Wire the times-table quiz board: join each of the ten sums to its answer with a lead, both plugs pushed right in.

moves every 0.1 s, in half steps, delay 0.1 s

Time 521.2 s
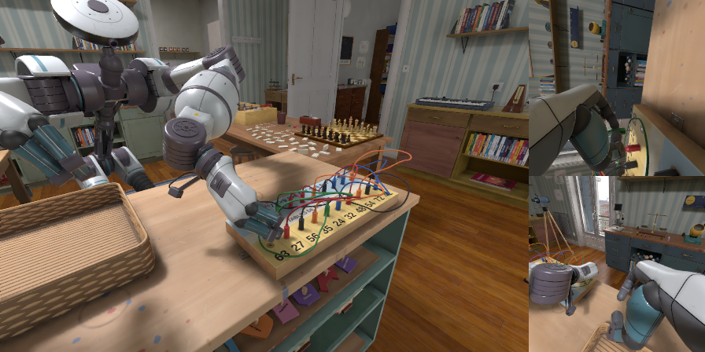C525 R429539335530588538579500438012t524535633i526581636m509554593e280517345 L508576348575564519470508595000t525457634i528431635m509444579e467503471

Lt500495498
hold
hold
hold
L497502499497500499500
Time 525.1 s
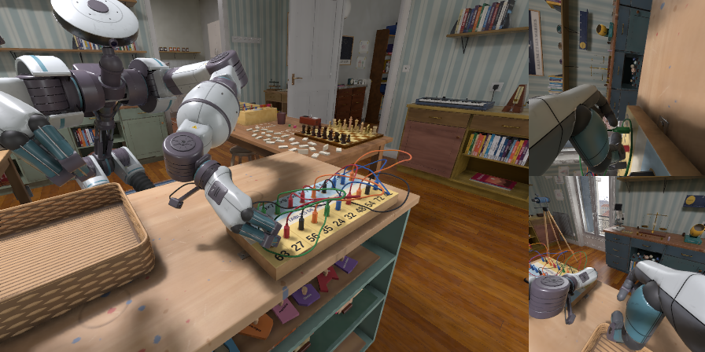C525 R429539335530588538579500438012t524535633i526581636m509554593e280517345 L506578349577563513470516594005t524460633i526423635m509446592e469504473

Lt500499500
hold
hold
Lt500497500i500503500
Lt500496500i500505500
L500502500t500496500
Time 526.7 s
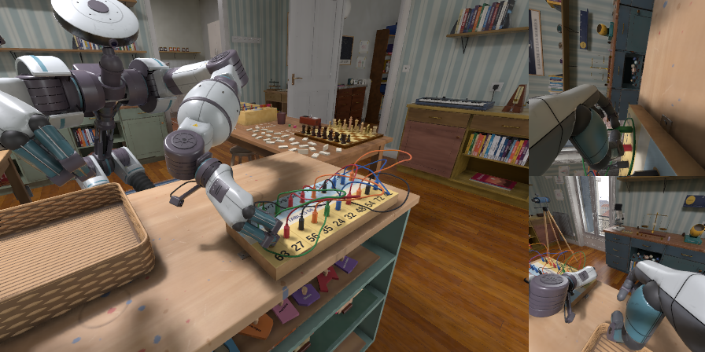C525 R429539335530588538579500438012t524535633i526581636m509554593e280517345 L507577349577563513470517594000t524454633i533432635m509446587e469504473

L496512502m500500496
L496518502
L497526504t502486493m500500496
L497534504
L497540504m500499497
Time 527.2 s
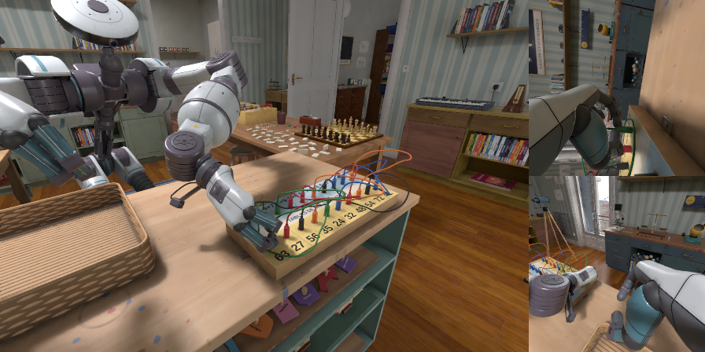C525 R429538335530588538579500438012t524535633i526581636m509554593e280517345 L507578348577563513470518594000t523453633i535432636m509446582e469506473

L499538503
L499538503505502502500
hold
hold
L499526503m500499499
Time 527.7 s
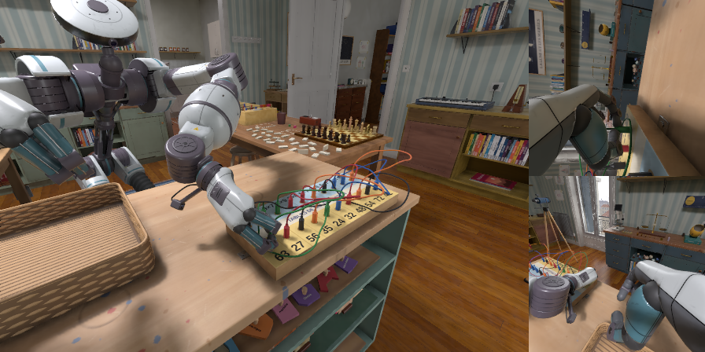C525 R428538336530588538579500438012t524535633i526581636m509554593e280517345 L507579349577563512470518594000t522453632i535432635m509445579e470507473

L498518501t503494497i495507495m500500502
L500510500t502508500i493494499m500500507e496492497
L500502500t502516501i493484500m500501513
L502498499t502517502i496483501
L500494500t501514502i496485501m500500507
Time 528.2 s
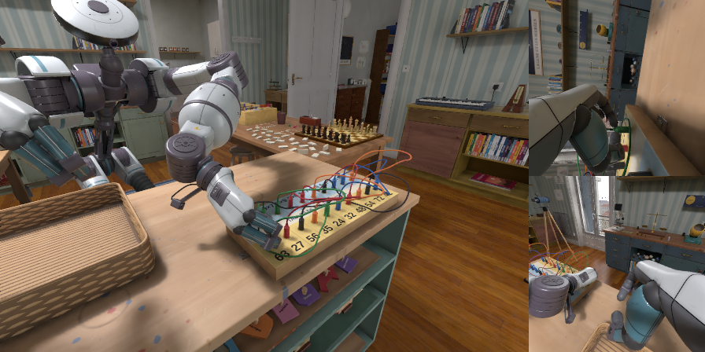C525 R429539335530588538579500438012t524535633i526581636m509554593e280517345 L507579349576563513470516594013t524466633i527419635m509446590e469505473

L490484498t500506501i498493501m500500503
L481470498i499498501m500500502
L478448495
L483430497t500499500e496456504
L489412501e495444509
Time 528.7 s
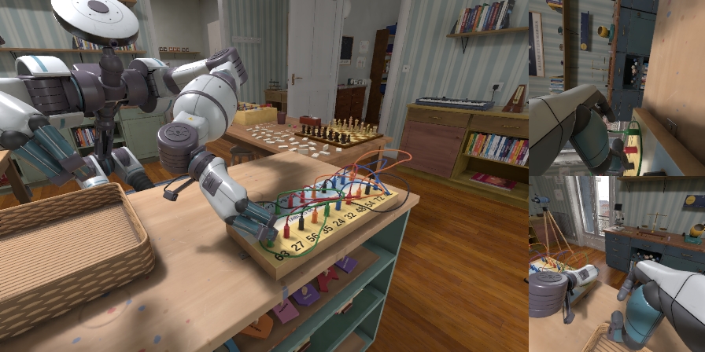C525 R429539335530588538579500438012t524535633i526581636m509554593e280517345 L503570348577563513471516594022t524471634i525413636m509446594e469500474

L489400505m500500499e496438515
L481400521e502434526
L471408537e506434535
L461418553e512438547
L452426562e512440552
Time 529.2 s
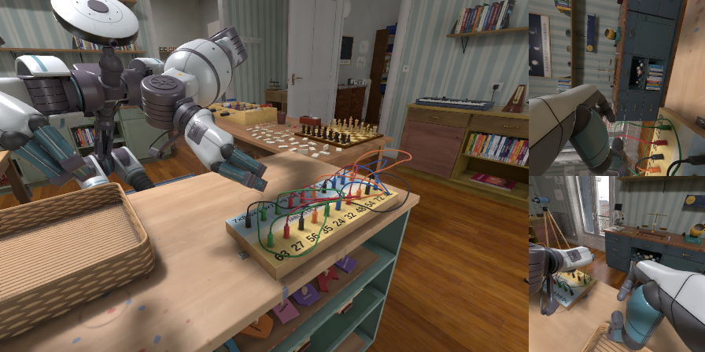C525 R429539335530588538579500438012t524535633i526581636m509554593e280516345 L497546354577563513471516594021t524471634i525413636m509446593e470484481

L447436569e511442553
L446442571e518464554
L451450567e525490550
L456464560
L465474546
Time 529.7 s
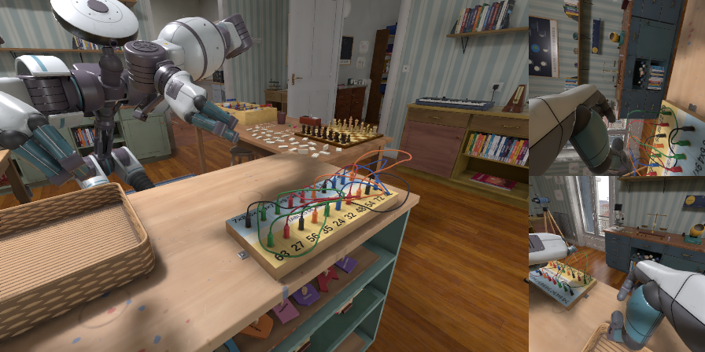C525 R429538335530588538579500438012t524535633i526581636m509554593e280516345 L485532371577563512471517594021t524471634i525413636m509446593e475476494

L472480534
L483488520
hold
hold
L502502499
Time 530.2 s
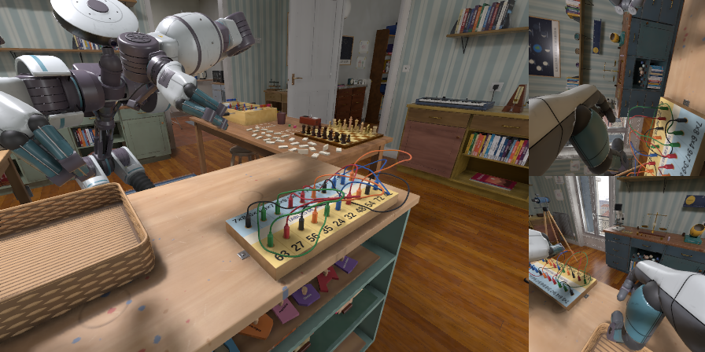C525 R429539335530588538579500438012t524535633i526581636m509554593e280516345 L481529375577563513471516594021t524471634i525413636m509446593e475474497

hold
hold
hold
hold
hold
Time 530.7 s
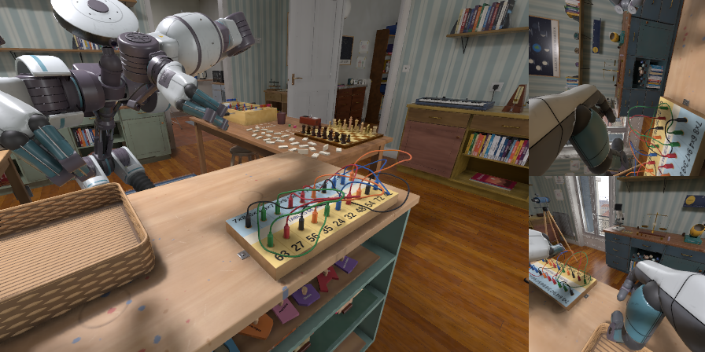C525 R429539335530588538579500438012t524535633i526581636m509554593e280516345 L481529376577563513470516594021t524471634i525413636m509446593e475474497

hold
hold
hold
hold
hold
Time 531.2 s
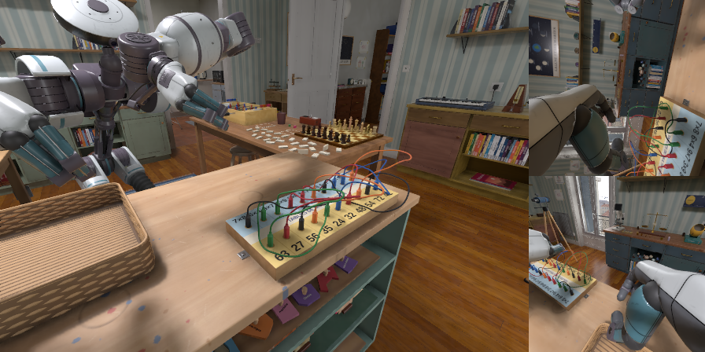C525 R429539335530588538579500438012t524535633i526581636m509554593e280516345 L481529375577563513470516594021t524471634i525413636m509446593e475474497

done
